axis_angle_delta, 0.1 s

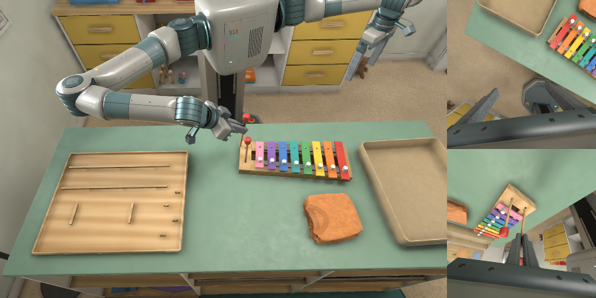R 460 -172 958, -7 70 -71, -100 -8 1, 7. L 431 333 1026, 0 0 -100, 24 -97 0, 128. Base. Camera 960 -454 1658, -53 22 -82, 40 92 -1

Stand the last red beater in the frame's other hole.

right position: -0.5 1.9 -1.7; rotation: 0.82 0.02 -0.57 6.1; gripper: 0.0
left position: 0.0 0.0 0.0
base: 0.0 0.0 0.0
